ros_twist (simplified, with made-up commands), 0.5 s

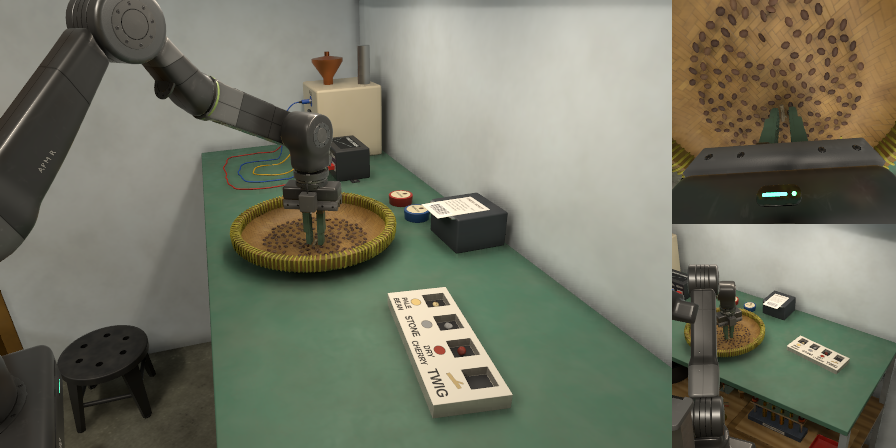R 673 172 19, 0 0 -100, 76 -65 0, 14. Camera 295 -656 467, 42 81 -42, 88 -48 -5

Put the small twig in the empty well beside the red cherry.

twist: {linear: {x: 0.000, y: 0.000, z: -0.002}, angular: {x: 0.00, y: 0.00, z: 0.00}}
gripper: {position: 0.010}
